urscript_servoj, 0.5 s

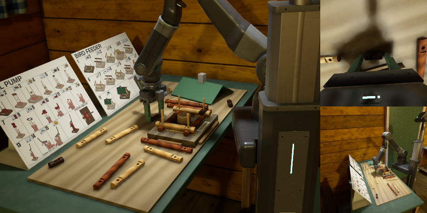R joints -74 53 95 0 33 20, 252 426 30, 0 -1 -100, 80 -60 0, 65. Torso joints 443. Base. Camera -1163 256 669, 92 10 -39, 8 -100 -6
servoj([-1.2853, 0.9180, 1.6564, 0.0045, 0.5715, 0.3538])
rq_move(104)
set_torso([0.443])
set_base([0.000, 0.000, 0.0000])

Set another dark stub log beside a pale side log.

servoj([-1.2875, 0.9200, 1.6621, -0.0008, 0.5555, 0.3606])
rq_move(151)
set_base([0.000, 0.000, -0.0001])
